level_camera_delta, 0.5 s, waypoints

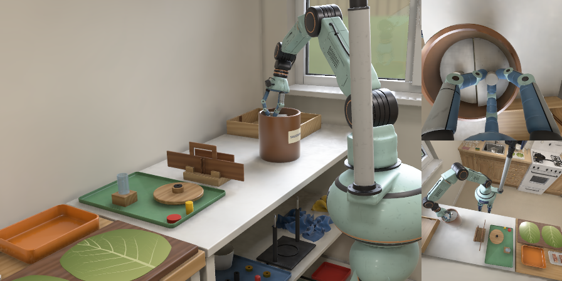R 232 485 1982, -23 96 -17, -41 6 91, 17, tips 0 -18 146, 15 8 146, -13 7 146. Base. Camera 666, -1 29 96, 100 5 0

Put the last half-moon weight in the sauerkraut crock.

R500512500500500500486t500499500i499500500m501500500
